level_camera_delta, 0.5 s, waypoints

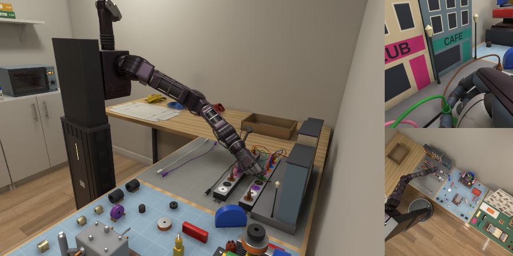R 271 441 739, 73 68 -9, -10 -3 -99, 2, tips 14 28 91, 16 48 92, 6 38 52, -9 36 47, -19 35 42. Base. Camera 490, 1 35 94, 100 -3 0

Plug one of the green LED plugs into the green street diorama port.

R496495494500519500498t501507497i501493496m500500500r500500500l500500500 B500500500
